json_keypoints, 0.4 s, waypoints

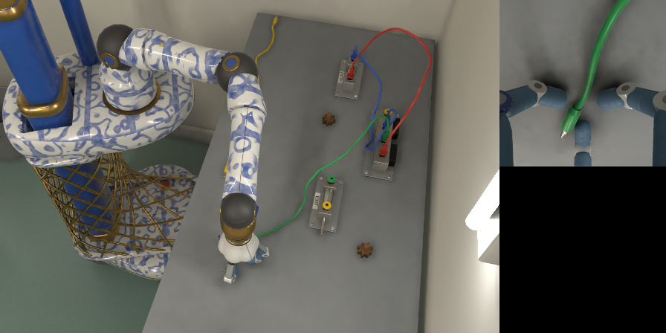R 294 -503 -1, -1 1 -100, 50 -86 -1, 33, tips 0 -26 133, 21 12 132, -21 12 132. Base. Camera 243 -1046 1174, 8 57 -82, 99 -14 0
{"arm": {"points": [294.5, -503.9, 119.3, 280.2, -480.1, -0.5, 307.2, -526.2, -0.9], "thumb": [0.0, -26.0, 132.5], "index": [20.8, 12.2, 132.1], "middle": [-20.7, 12.1, 132.3]}, "base": [0.0, 0.0, 0.000]}

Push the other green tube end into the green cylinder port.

{"arm": {"points": [286.7, -509.4, 118.2, 281.2, -499.8, -1.7, 290.7, -517.4, -1.9], "thumb": [0.0, -8.6, 124.2], "index": [1.0, 1.0, 119.1], "middle": [-0.8, 0.5, 119.2]}, "base": [-0.1, -0.1, 0.000]}
